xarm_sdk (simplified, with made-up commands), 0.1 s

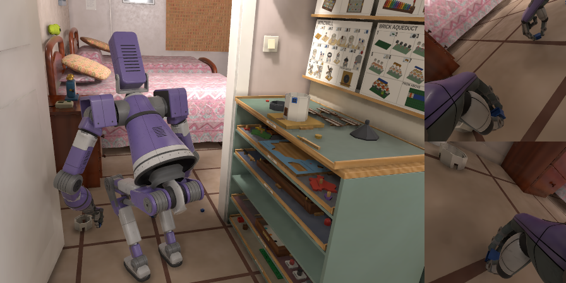R 354 -181 42, 0 0 -100, 94 35 0, 17, tips 15 31 124, 24 63 126, 6 63 125, -10 40 60. L 339 165 104, 0 -1 -100, -76 65 0, 11, tips 15 -35 124, 24 -60 125, 6 -60 125, -10 -43 56. Base. Camera -1316 686 1235, 74 -58 -35, -60 -80 5
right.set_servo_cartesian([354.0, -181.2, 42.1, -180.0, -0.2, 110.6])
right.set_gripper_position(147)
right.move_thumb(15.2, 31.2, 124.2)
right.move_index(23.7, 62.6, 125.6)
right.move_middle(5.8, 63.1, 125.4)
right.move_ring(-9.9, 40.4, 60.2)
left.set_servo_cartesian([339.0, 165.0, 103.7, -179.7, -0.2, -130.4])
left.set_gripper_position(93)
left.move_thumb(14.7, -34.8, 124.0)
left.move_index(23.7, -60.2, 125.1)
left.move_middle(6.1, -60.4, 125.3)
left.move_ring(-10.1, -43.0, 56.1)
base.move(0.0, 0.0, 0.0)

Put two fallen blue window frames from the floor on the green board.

right.set_servo_cartesian([354.0, -181.2, 79.1, -180.1, -0.2, 110.7])
right.set_gripper_position(15)
right.move_thumb(16.8, 43.4, 120.2)
right.move_index(22.7, 56.1, 123.6)
right.move_middle(5.6, 57.3, 123.3)
right.move_ring(-9.9, 40.4, 58.6)
left.set_servo_cartesian([339.0, 165.1, 103.8, -179.7, -0.2, -130.4])
left.set_gripper_position(0)
left.move_thumb(15.2, -45.8, 120.4)
left.move_index(22.7, -54.5, 123.3)
left.move_middle(6.4, -55.3, 123.2)
left.move_ring(-10.0, -43.1, 56.1)
base.move(-0.2, 0.1, 0.0)
